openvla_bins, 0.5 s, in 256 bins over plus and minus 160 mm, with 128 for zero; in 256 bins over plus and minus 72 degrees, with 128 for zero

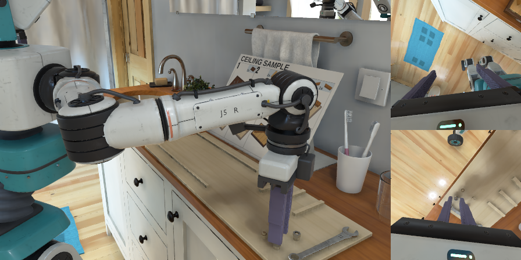R 151 184 604, 1 93 36, 51 -31 80, 24. L -646 -216 1184, 2 93 36, 90 14 -40, 128. Base. Camera 439, -1 -93 -36

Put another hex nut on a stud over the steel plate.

128 138 132 128 128 128 47 128 128 128 128 128 128 255 128 128 128
